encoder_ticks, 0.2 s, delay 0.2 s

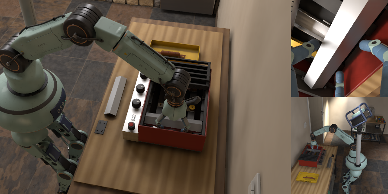R joints 8 45 72 5 58 79, 607 -71 959, 1 6 -100, 1 -100 -6, 80, tips 0 -49 147, 41 24 146, -41 25 146. Torso joints 307. Base. Camera 634 -758 1954, -12 62 -77, 98 20 0
2140,2562,2867,2105,2704,2945,80,0,-49,147,41,24,146,-41,25,146,307,0,0,2048

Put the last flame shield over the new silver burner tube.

2128,2477,2930,2102,2726,2873,80,0,-48,147,41,25,146,-41,25,146,307,0,0,2048
